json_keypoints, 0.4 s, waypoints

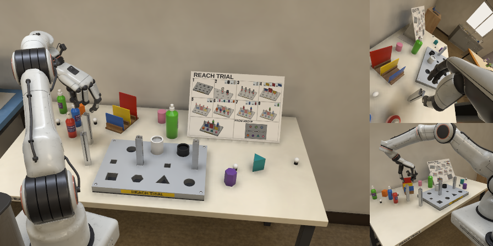R 646 269 964, 1 0 -100, 2 -100 0, 53, tips 21 29 177, 34 104 178, 9 103 178, -14 57 93, -31 56 84. Base. Camera -450 -491 1736, 80 24 -56, 30 -95 2
{"arm": {"points": [645.3, 269.1, 1083.7, 645.4, 305.4, 963.6, 647.1, 231.9, 963.9], "thumb": [21.4, 28.9, 177.0], "index": [33.7, 103.9, 178.0], "middle": [9.3, 103.4, 178.1], "ring": [-13.7, 57.4, 93.3], "little": [-30.6, 55.7, 84.1]}, "base": [0.0, 0.0, 0.000]}

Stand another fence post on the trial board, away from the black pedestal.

{"arm": {"points": [648.7, 277.2, 1067.5, 649.1, 314.9, 947.8, 651.2, 241.3, 947.3], "thumb": [21.5, 29.8, 177.0], "index": [33.6, 104.1, 178.0], "ring": [-13.8, 57.5, 92.9], "little": [-30.3, 55.6, 84.1]}, "base": [0.1, -0.1, 0.000]}
